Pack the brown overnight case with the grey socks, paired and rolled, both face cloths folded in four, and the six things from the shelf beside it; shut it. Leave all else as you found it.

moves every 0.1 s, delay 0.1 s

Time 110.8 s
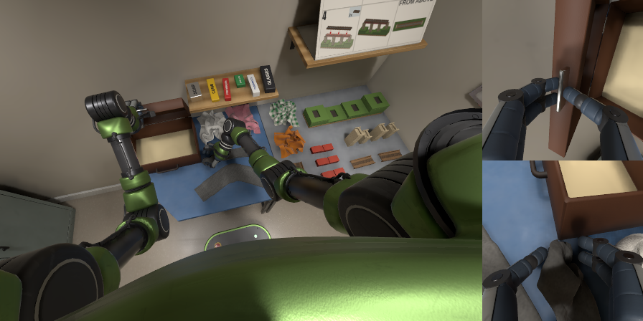C566 R459727355434575505489484598040t500471646i512528647m488528647e532648298 L403659372481560578514580442003t500509642i512489645m488490645e435652266

L499494504t500492497i500505498
L499494504500500500500
L499494504m500507497
L499493504t500491496
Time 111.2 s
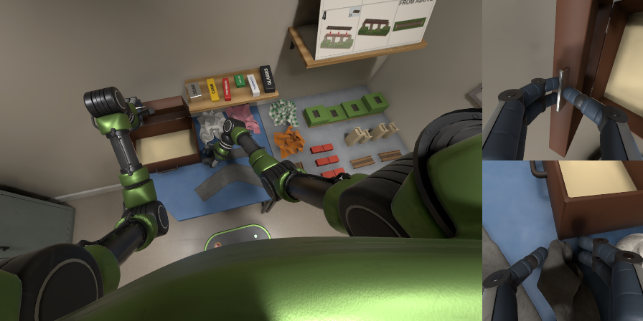C566 R459727354434575505489484598040t500471646i512528647m488528647e532648298 L402658374481560578514580442003t500509643i512489645m488490646e434652268

L499493505500499500500m500507496
L499494505
L499495504499500500500
L499494504
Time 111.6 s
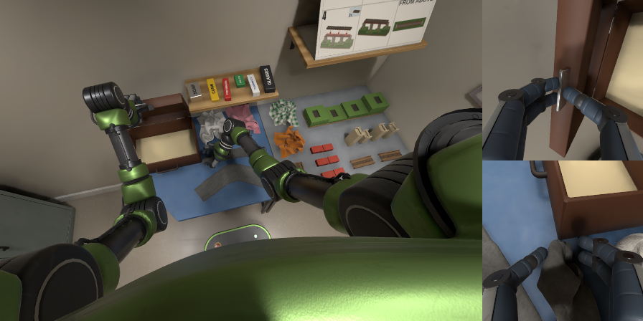C566 R459727354434575505489484598040t500471646i512528647m488528647e532648298 L402656376480560577515580441003t500509643i512489645m488490646e433650271

L499494504m500508496
L499494504i500506497
L499495504500500500500
L499494505m500508495
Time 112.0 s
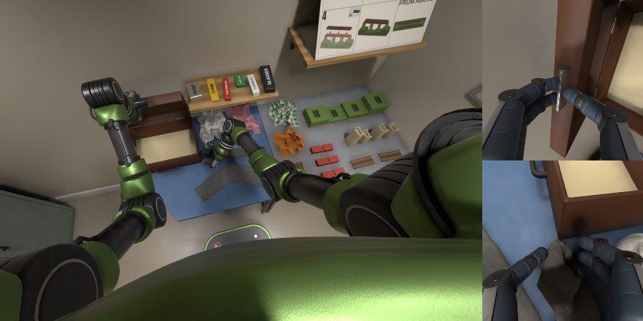C566 R459727354434575505489484598040t500471646i512528647m488528647e532648298 L401656378481561577515579440003t500509642i512489645m488489646e433649273

L499494505
L500495504500500500500i500507497
Lt500491496m500509495
hold
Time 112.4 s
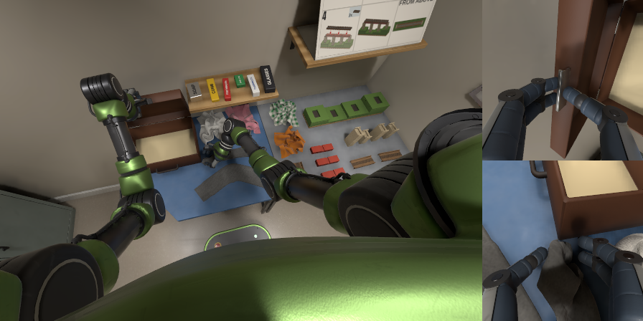C566 R459727354434575505489484598040t500471646i512528647m488528647e532648298 L401655381481562576515579440003t500509642i512489645m488489645e432648276

hold
L501497498t500492496i500506497m500508495
L501496499
L501495499t500494497i500504497m500507496
L502493500501500501500t500495497i500503497m500506496
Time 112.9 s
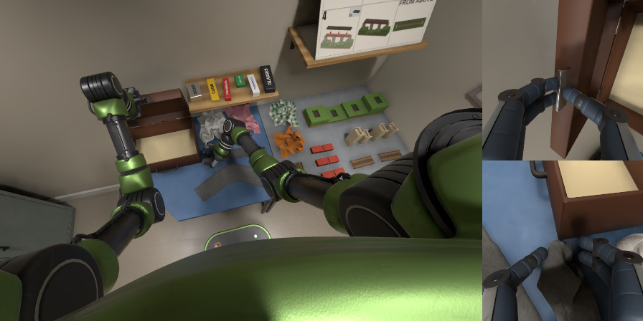C566 R459727354434575505489484598040t500471646i512528647m488528647e532648298 L401654381481562576515578440003t500509642i512489645m488489645e432647276

L502492500502500501500t500496497
L502492502t500497497i500502497m500504496
L502493503t500497498i500501498m500503497
L501494504t500497498i500500498m500502497
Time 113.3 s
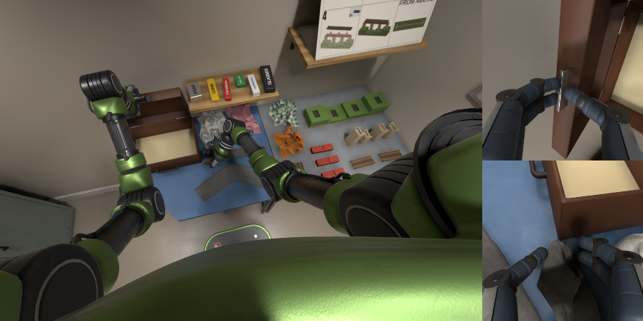C566 R459727354434575505489484598040t500471646i512528647m488528647e532648298 L401653382481561577515579441005t500511642i512489644m488489644e432647277

L501495504499500500500i500499500m500501499
L500498505t500506503i500495503m500494503
L499498506t500509505i500494504m500492505
L498498506t500510505i500494503m500492504
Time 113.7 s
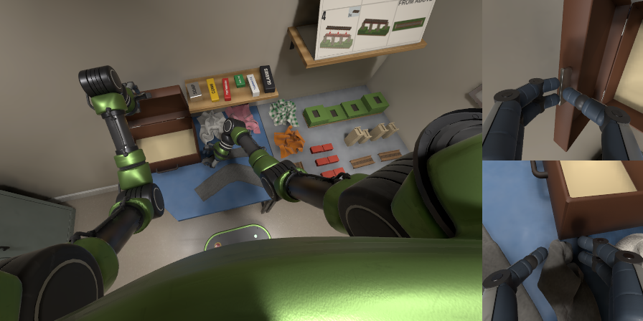C566 R459727355434575505489484598040t500471646i512528647m488528647e532648299 L400651385481561577514579440006t500511641i512487644m488488643e431646280

L499498506499499500500t500507503m500495502
L499498505m500497501
L499497506499500500500
L499497506t500501500
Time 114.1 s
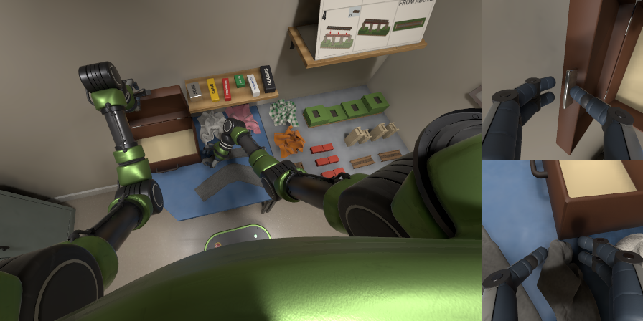C566 R459727355434575505489484598040t500471646i512528647m488528647e532648299 L400651387480562576515578440020t500519645i512482646m488482646e431644282

L499498506499500500500
L499498506499500500500
L499497506
L499497506499500499500
